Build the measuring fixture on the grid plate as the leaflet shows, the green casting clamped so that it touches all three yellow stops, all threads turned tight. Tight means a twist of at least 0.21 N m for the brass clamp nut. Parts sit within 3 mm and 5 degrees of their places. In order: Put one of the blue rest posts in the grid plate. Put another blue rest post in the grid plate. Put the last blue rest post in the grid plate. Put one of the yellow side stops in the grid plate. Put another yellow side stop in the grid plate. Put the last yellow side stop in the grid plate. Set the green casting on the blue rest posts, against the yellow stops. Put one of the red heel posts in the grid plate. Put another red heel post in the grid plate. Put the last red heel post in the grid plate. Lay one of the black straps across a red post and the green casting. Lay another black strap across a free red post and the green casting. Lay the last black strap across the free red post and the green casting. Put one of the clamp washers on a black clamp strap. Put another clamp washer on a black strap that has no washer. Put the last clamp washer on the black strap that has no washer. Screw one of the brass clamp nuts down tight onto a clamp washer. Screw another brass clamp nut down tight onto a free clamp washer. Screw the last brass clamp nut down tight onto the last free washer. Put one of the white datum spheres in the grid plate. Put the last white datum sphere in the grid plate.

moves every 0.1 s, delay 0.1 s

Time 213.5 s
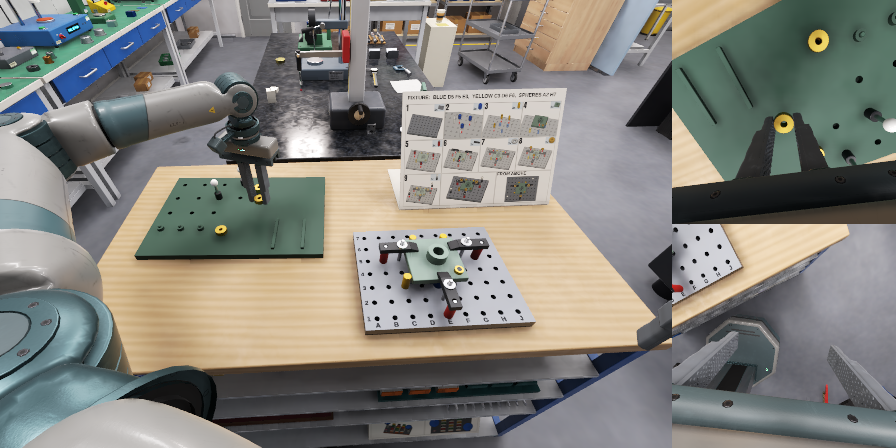C545 R609589281500600500586500449128e661536216 L454624399500600500402500522026e387559348 E531545

L558460479500482500500
L565470476500481500500e543496528
L568479475500481500500e546495528
L570485475500481500500e551497528
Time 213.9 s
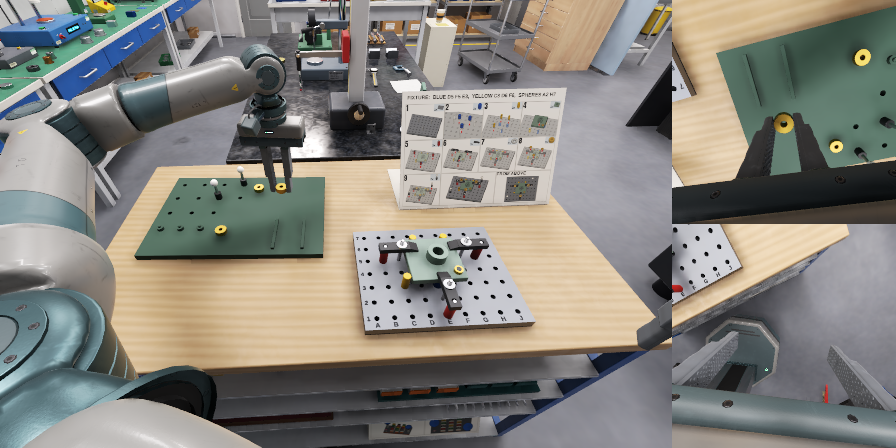C545 R608589281500600500586500449128e660536216 L474613393500600500400500501026e398558355 E531545

L571490474500481500500
L572493474500481500500
L573496474500481499500
L573497474500481499500
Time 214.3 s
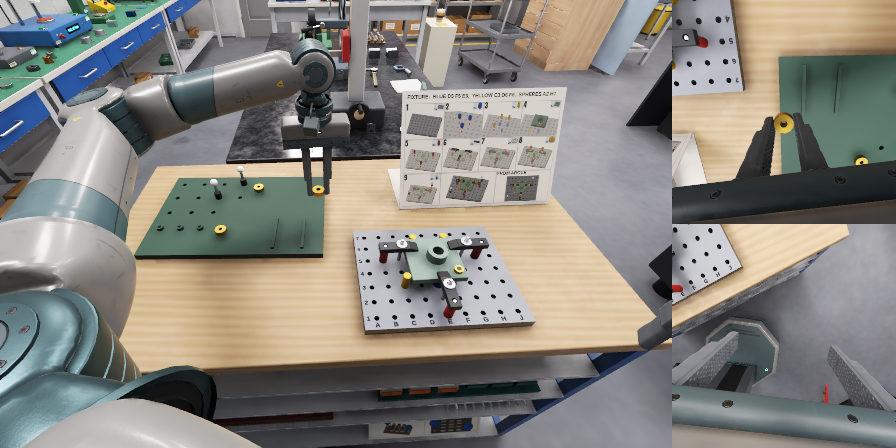C545 R608589281500600500586500449128e660535216 L496611385500600500402500481026e416558364 E531545

L572498473500481499500
L572499474500481500500
L572499474500481500500
L572499474500481500500
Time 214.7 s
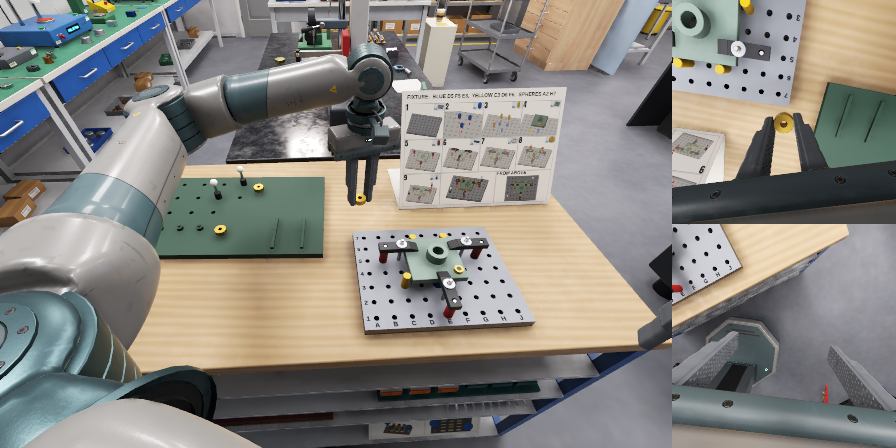C545 R608589281500600500586500449128e660535216 L519610377499600500408499460026e437559369 E531545

L572499474500481499500
L572500474500481499500
L572501474500482499500
L571503474501482499500
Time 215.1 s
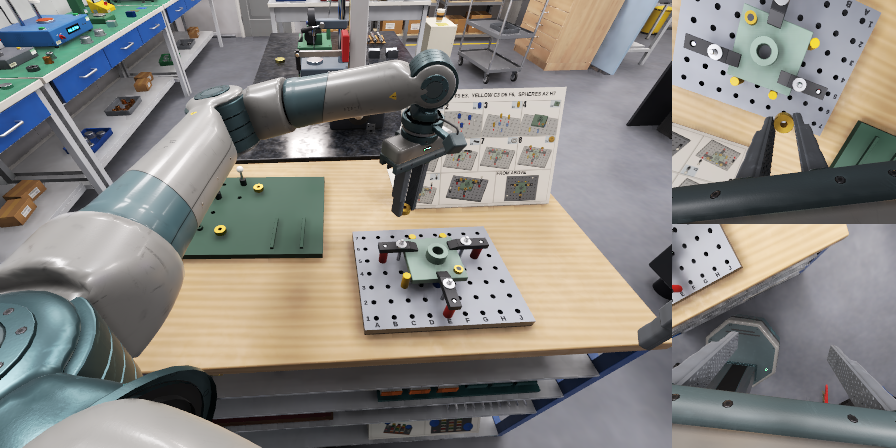C545 R608589281500600500586500449128e660535216 L543611370499600499418499442026e459559370 E531545

L569505475501481499500
L566508476501481499500
L555510480500482499500
L541512484500486499500
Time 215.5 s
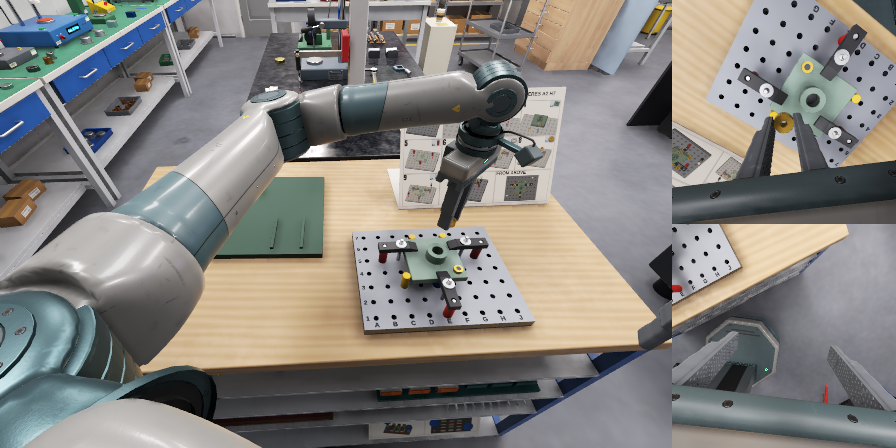C545 R608589281500600500586500449128e660535216 L564613362499600500432499427026e480560366 E531545

L525511490500490499500
hold
hold
hold
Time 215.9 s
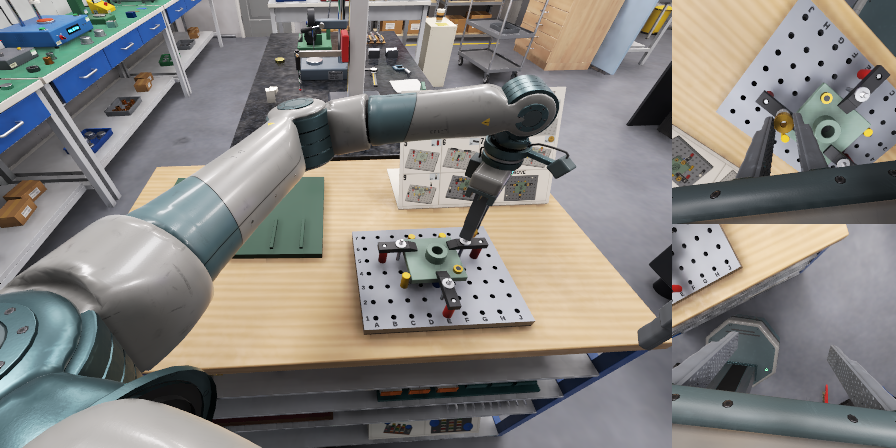C545 R608589281500600500586500449128e660535216 L570616360500600500439500421026e486562364 E531545

hold
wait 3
L497500500
hold
hold
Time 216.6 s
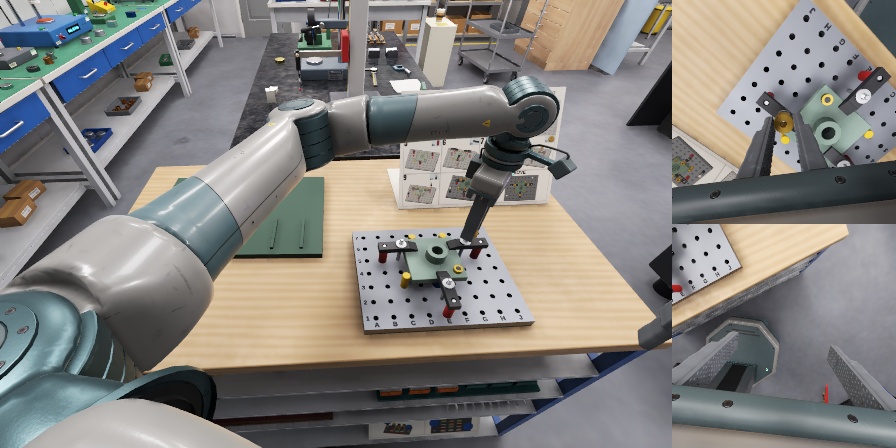C545 R608589281500600500586500449128e660535216 L570616360500600500439500421026e486562364 E531545

L498499500
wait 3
L499501501
L499503501
L499505501
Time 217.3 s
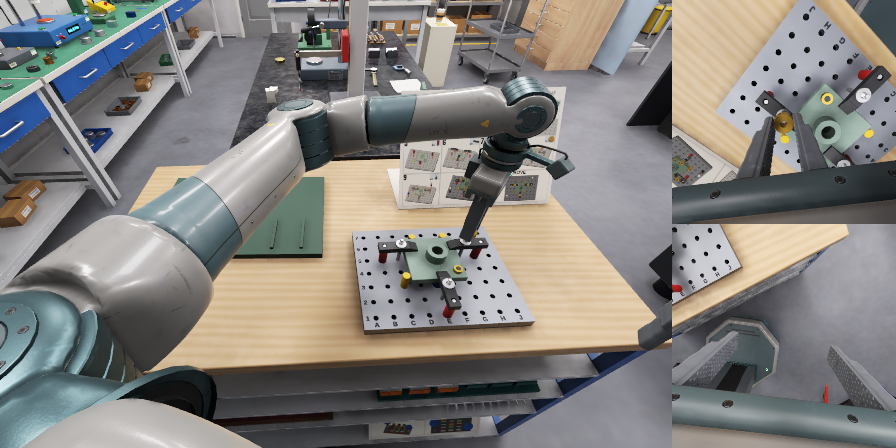C545 R608589281500600500586500449128e660535216 L570617361500600500439500421026e486562364 E531545

L498506500
L498506500
L498506500
hold
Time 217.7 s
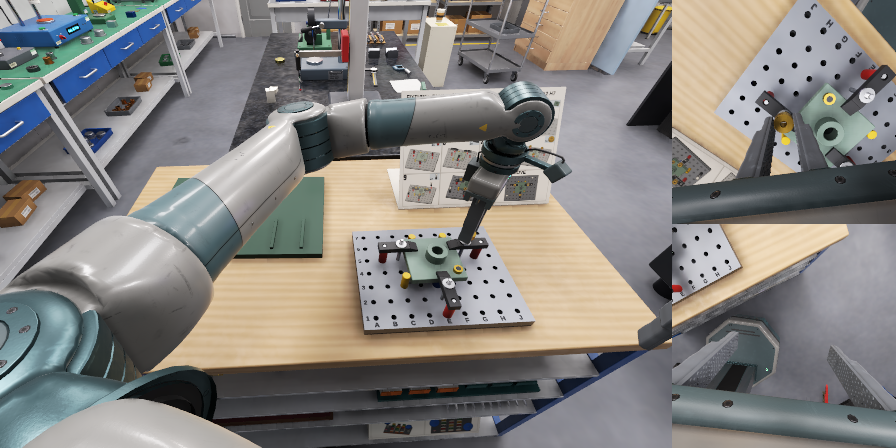C545 R608589281500600500586500449128e660535216 L570619361500600500439500421026e486564364 E531545

hold
hold
L498499499501521500500
L498499499501543500500
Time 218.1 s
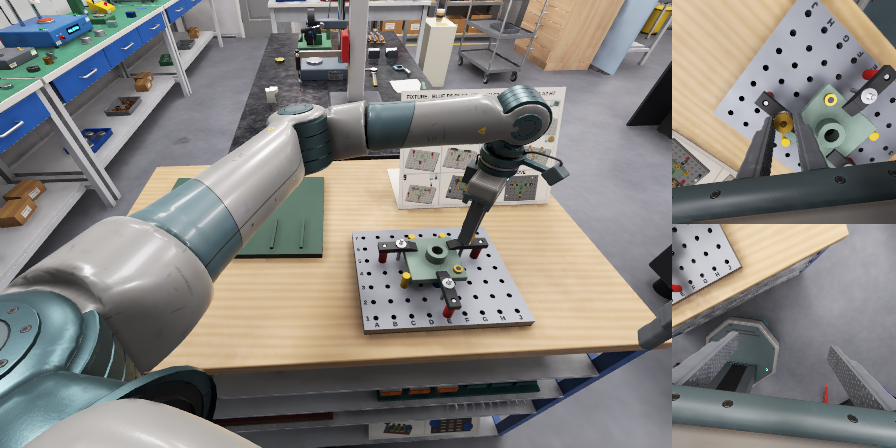C545 R608589281500600500586500449128e660535216 L570620361500600500438500421026e486564364 E531545

L498500499501560500500
L498500499500567500500
L498500499500570500500
L498500499500571500500
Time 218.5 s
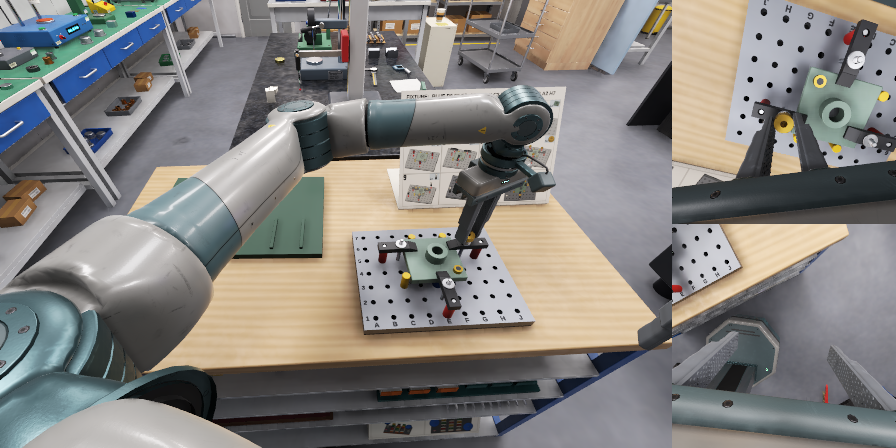C545 R608589281500600500586500449128e660535216 L570620361500600500404500472026e485562364 E531545

L498500499500571500500
L497500499500571500500
L497500499500571500500
L497500499500571500500
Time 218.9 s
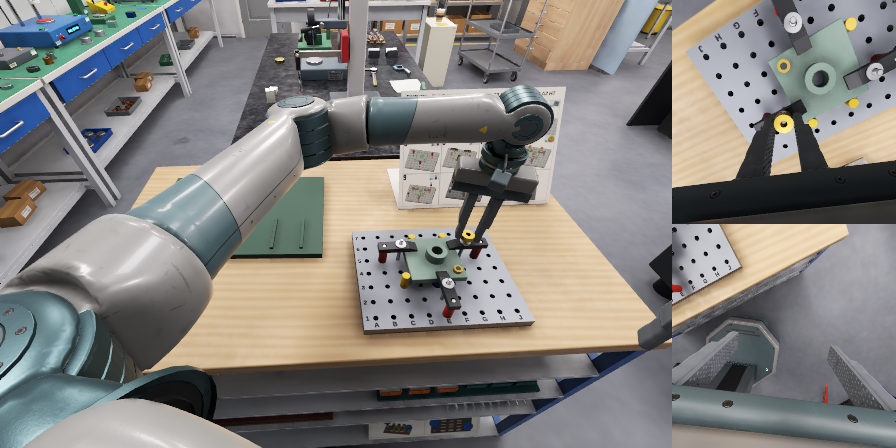C545 R608589281500600500586500449128e659535216 L570620361500600500412500547026e485560364 E531545

L497500499500571500500
L496500499500571500500
L496500499500571500500
L496500500500571500500
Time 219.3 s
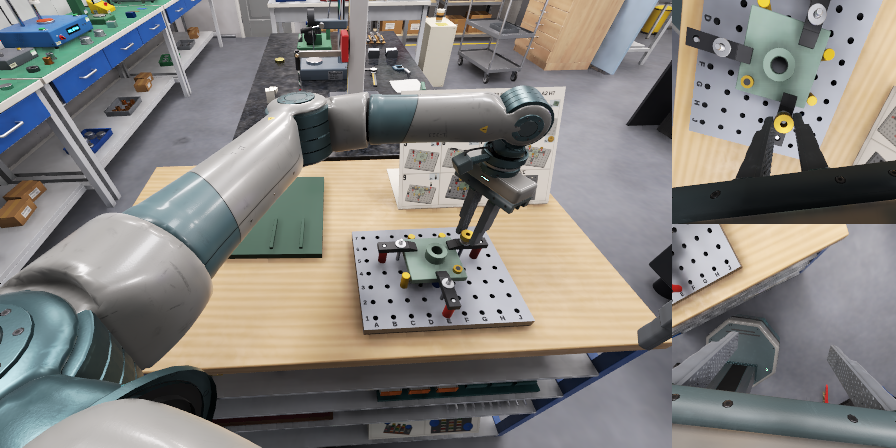C545 R608589281500600500586500449128e659535216 L571620361500600500470500595026e485559365 E531545

L496500500500571500500
L496500500500571500500
L496500501500571500500
L496500501500571501500
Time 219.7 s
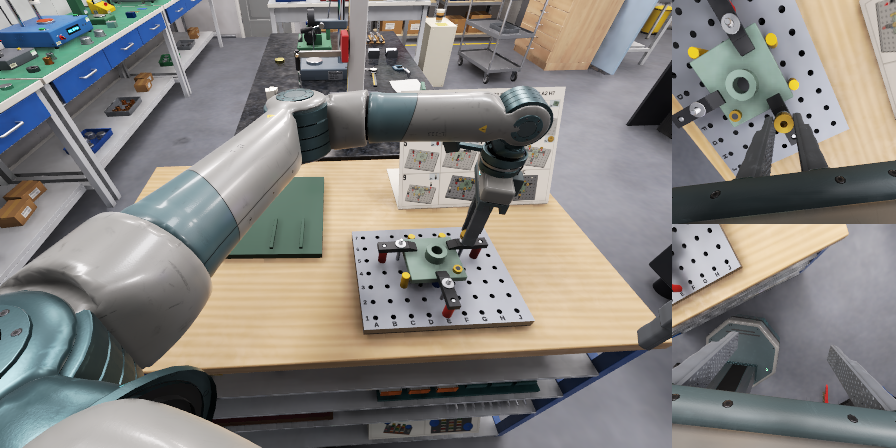C545 R608589281500600500586500449128e659535216 L570620361501600500545500589026e485558365 E531545

L496500501501571501500
L496500501501571500500
L496500502501571500500
L496500502501571500500
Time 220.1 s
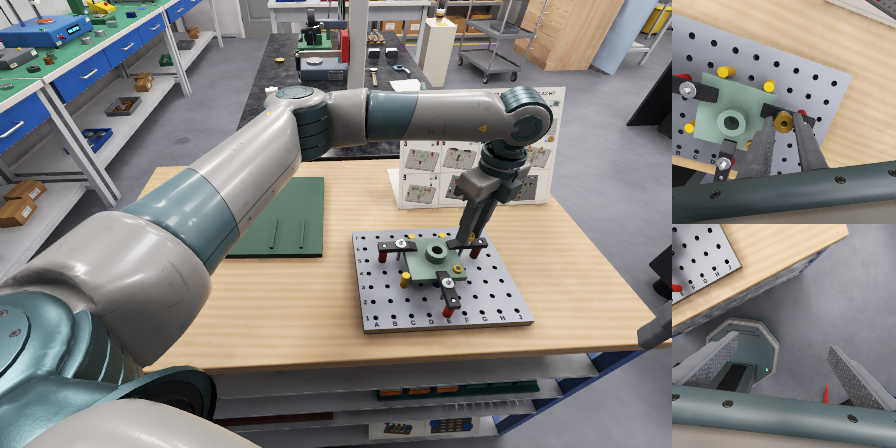C545 R608589281500600500586500449128e659535216 L570620360500600500595500532026e485557365 E531545

L497500502501571500500
L497500502501571500500
L497500502501571500500
L498500502501571500500
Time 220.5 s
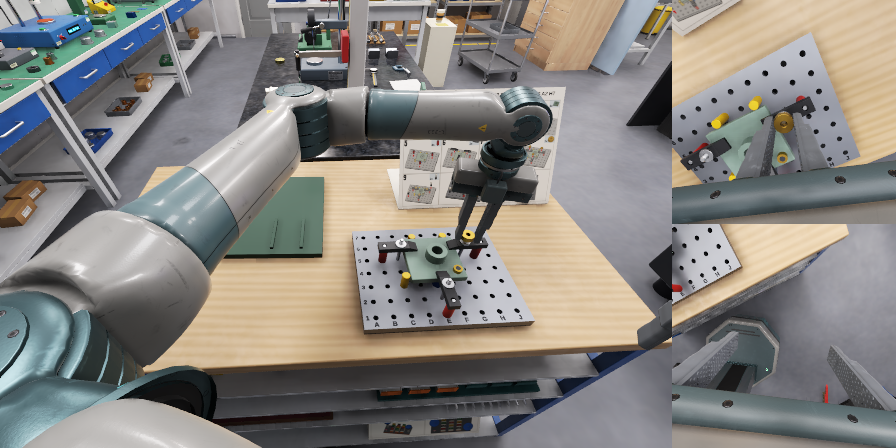C545 R608589281500600500586500449128e660535216 L570620360500600499590500456026e485556365 E531545

L498500502501571500500
L498500502501567500500
L498500501501549500500
L498500501501529500500
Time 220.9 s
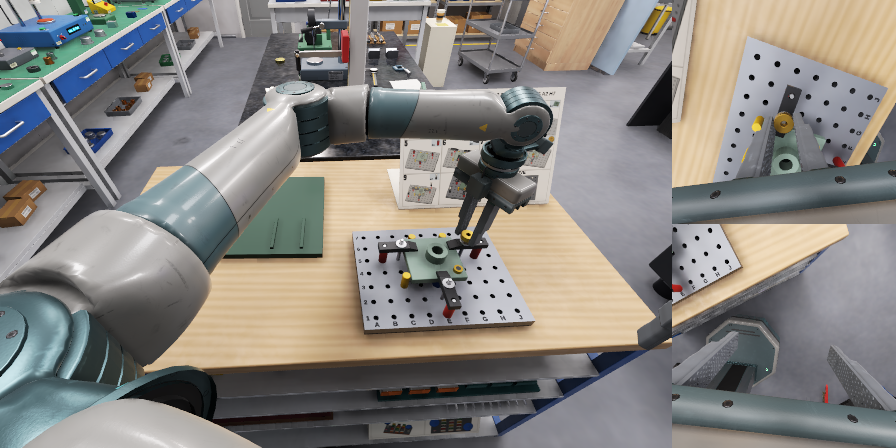C545 R608589281500600500586500449128e660535216 L570620361500600500535500406026e485556365 E531545

hold
hold
hold
hold
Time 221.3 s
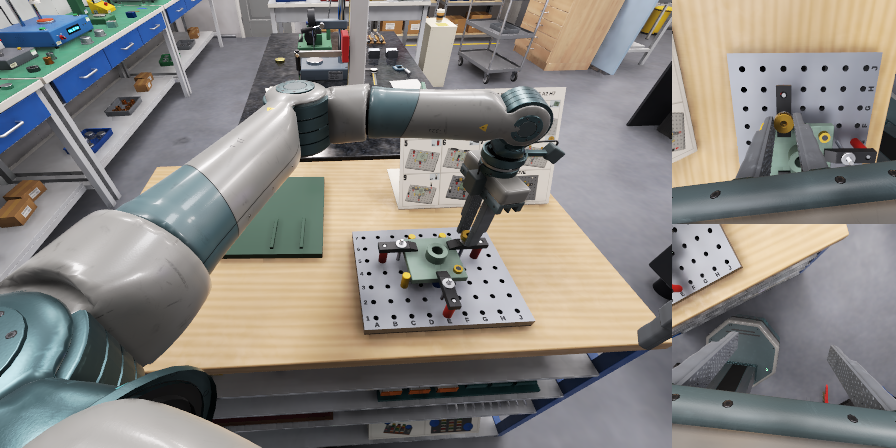C545 R608589281500600500586500449128e660535216 L570620361500600500519500402026e485555365 E531545

L499500501500500499510
hold
hold
hold
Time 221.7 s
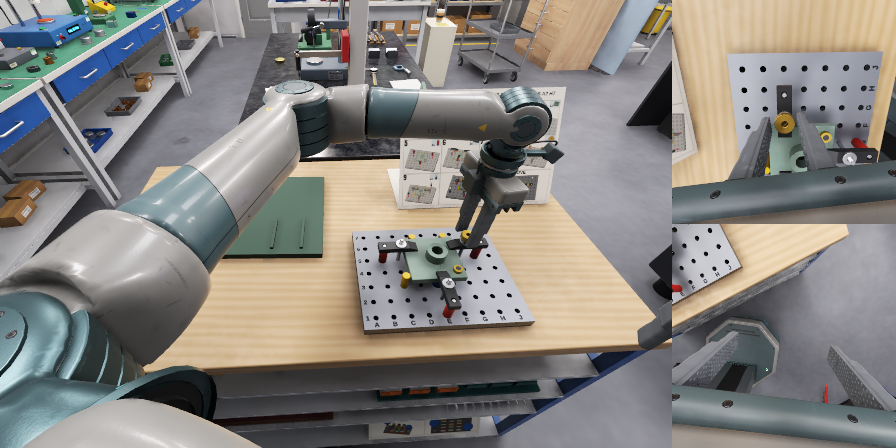C545 R608589281500600500586500449128e660535216 L570620361500600500519500402036e485556365 E531545

L498498499501496500500
L498499499501478500500
L498499499500456500500
L499499500500440500500
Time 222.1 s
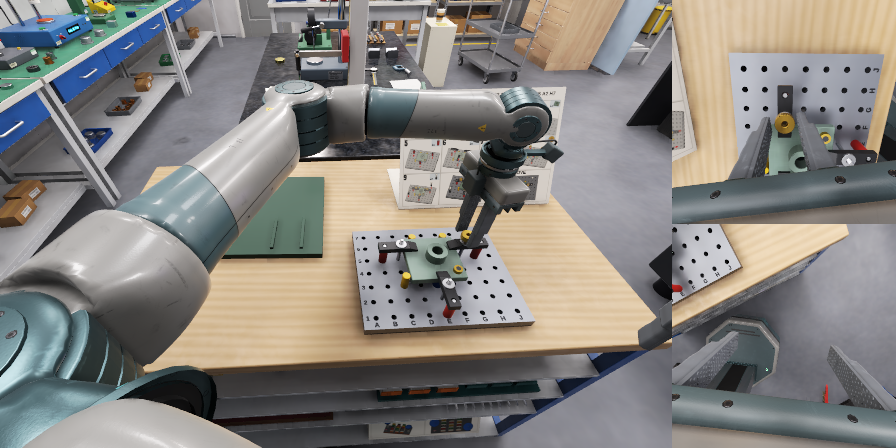C545 R608589281500600500586500449128e660535216 L570620361500600500530500405036e485556365 E531545

L499499500500432500500
L499499499500429500500
L499499499500428500500
L499499499500427499500
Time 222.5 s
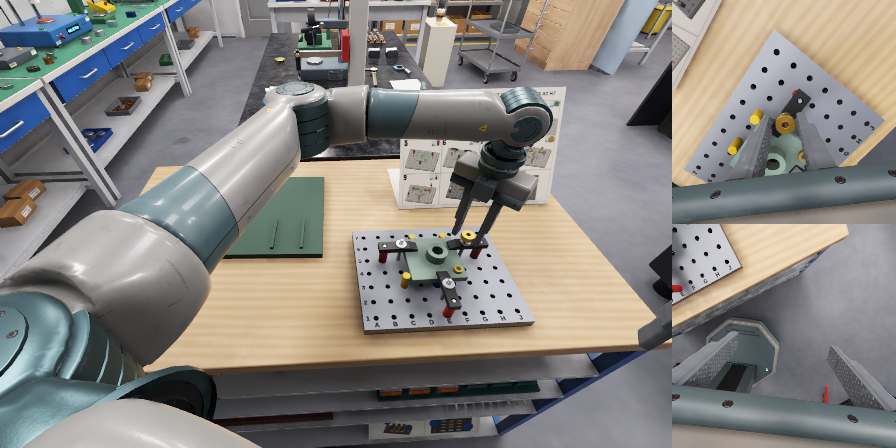C545 R608589281500600500586500449128e660535216 L570620361500600500586500450036e485556365 E531545

L499499499500427499500
L498499499500427499500
L498499499500427500500
L498499500500427500500
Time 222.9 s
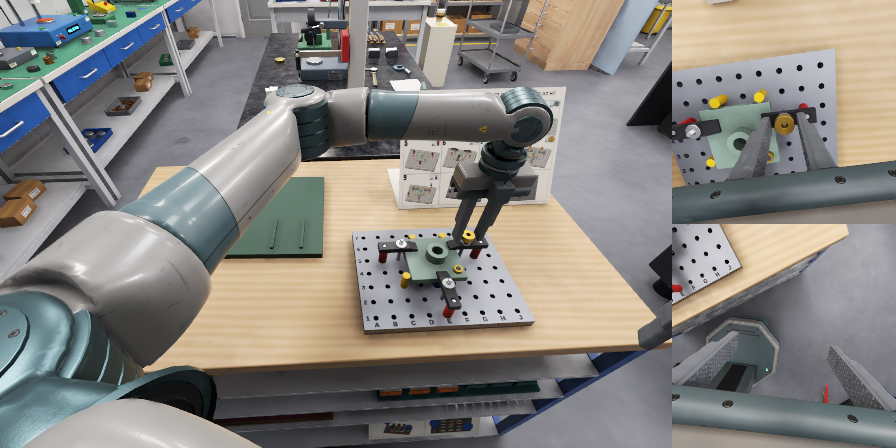C545 R608589281500600500586500449128e660535216 L570620361500600500596500527036e485557365 E531545

L499499500500428500500
L499499500500428499500
L499499499500428499500
L499499499500427499500
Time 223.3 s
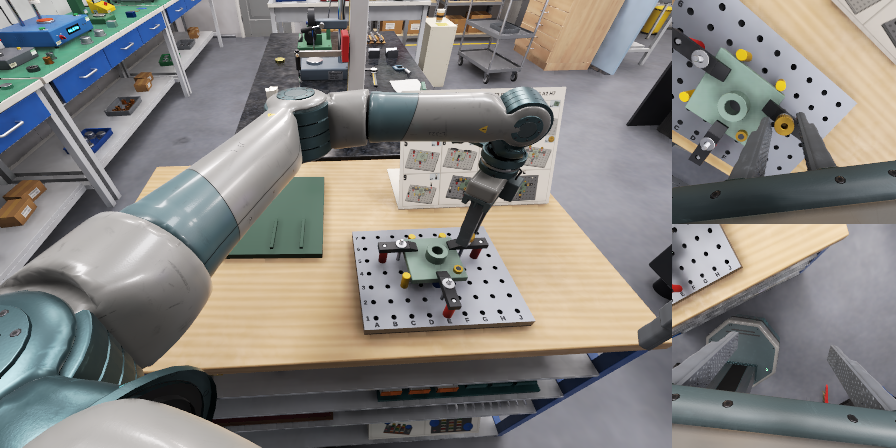C545 R608589281500600500586500449128e660535216 L570620361500600500548500588036e485558365 E531545

L499499499500427500500
L499499499500427500500
L498500499500427500500
L498500499500427500500
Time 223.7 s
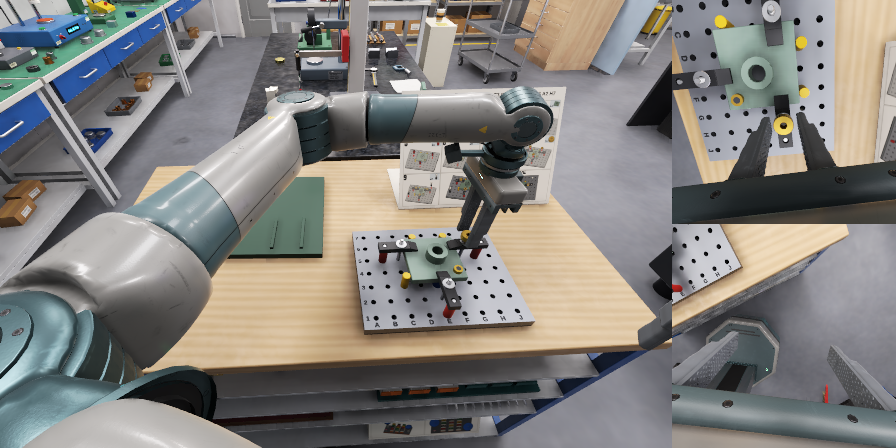C545 R608589281500600500586500449128e660535216 L570620361500600500470500595036e486560365 E531545

L498499500500428500500
L499499500500428500500
L499499500500428500500
L499499499501427500500
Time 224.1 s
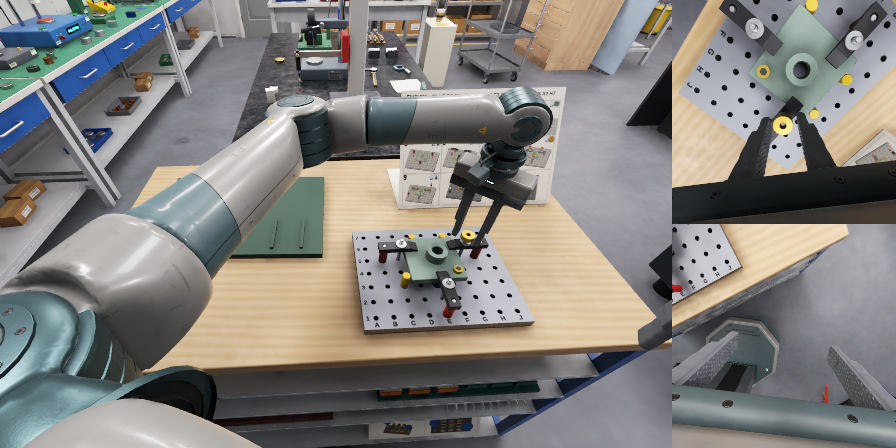C545 R608589281500600500586500449128e660535216 L570620361500600500411500545036e486561364 E531545

L499499499501427500500e502501499
L499499499500427500500
L499499500500427500500
L498499500500427500500
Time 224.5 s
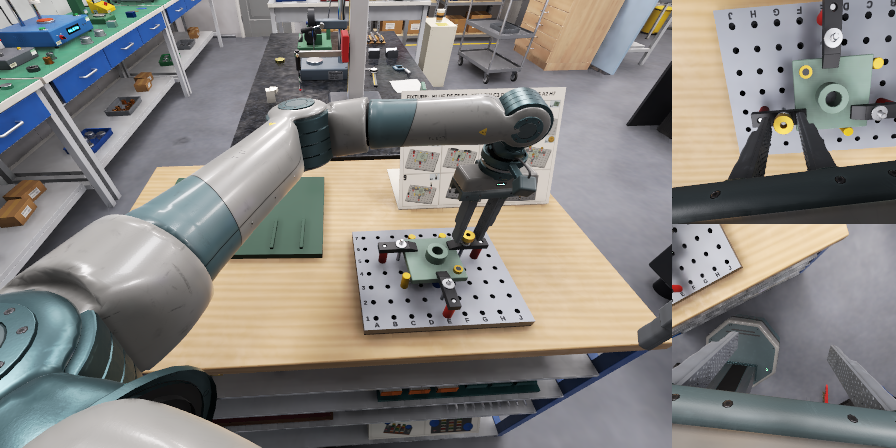C545 R608589281500600500586500449128e660535216 L570621361500600500406500467036e486562364 E531545

L498499499500431500500
L499499499500450500500
L499499499500471500500
hold
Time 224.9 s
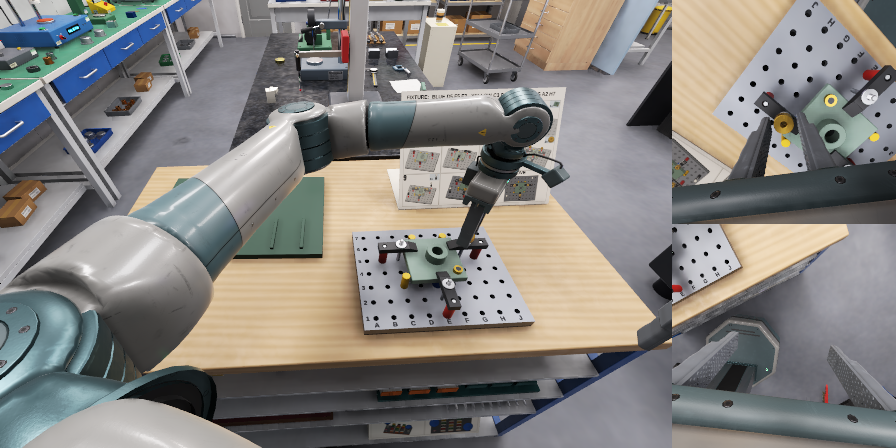C545 R608589281500600500586500449128e660535216 L570621361500600500447500415036e486564364 E531545

hold
hold
hold
L498499500500500500464
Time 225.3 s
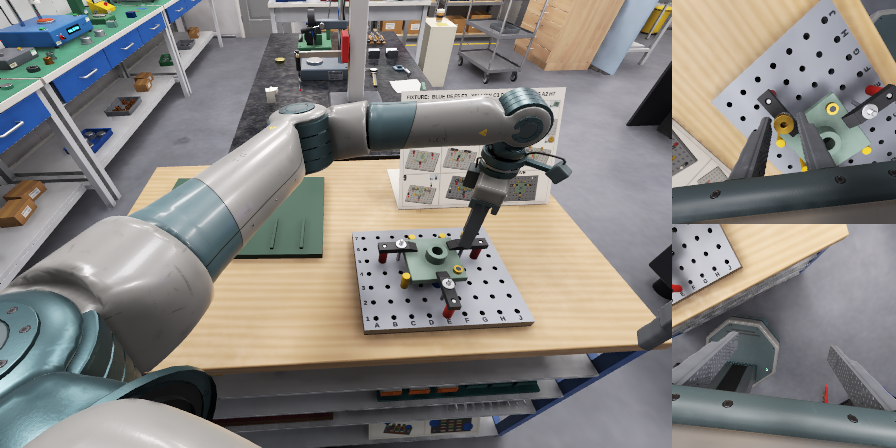C545 R608589281500600500586500449128e660535216 L570621361500600500453500412036e486564364 E531545

hold
hold
hold
L498499500500504499500
L498499500500523499500
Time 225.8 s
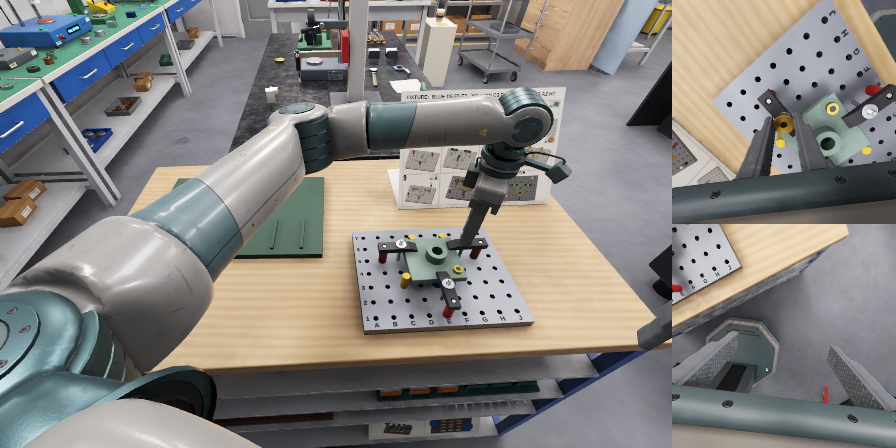C545 R608589281500600500586500449128e660535216 L570621361500600500453500412026e486564364 E531545

L498499500500544500500
L498499500501560500500
L498499500501568500500
L498499499500572500500
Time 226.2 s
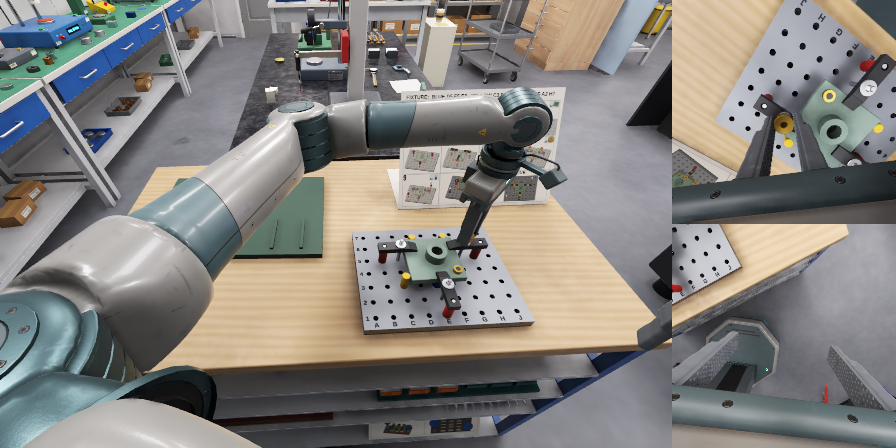C545 R608589281500600500586500449128e660535216 L570621361500600500419500442026e486562364 E531545

L498499499500573500500
L498499499500573500500
L498499499500573500500
L498499499500573500500
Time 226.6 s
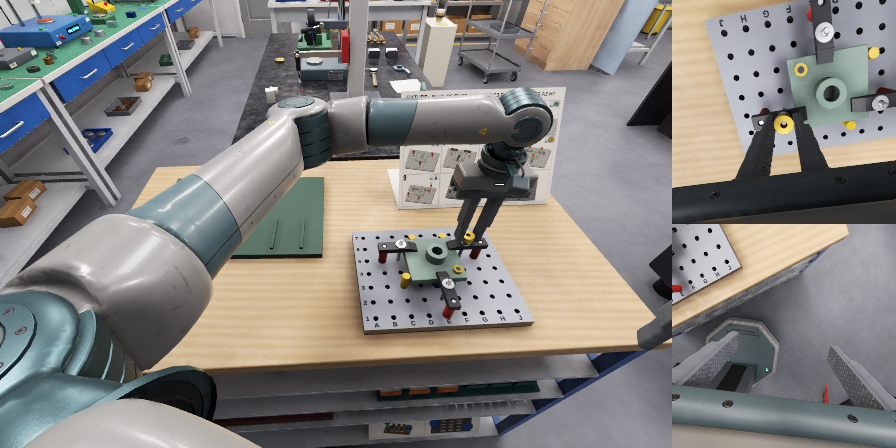C545 R608589281500600500586500449128e660535216 L570621361500600500402500517026e486561364 E531545

L498499499500573500500
L498499500500573500500
L498499500500573500500
L498499500500573500500
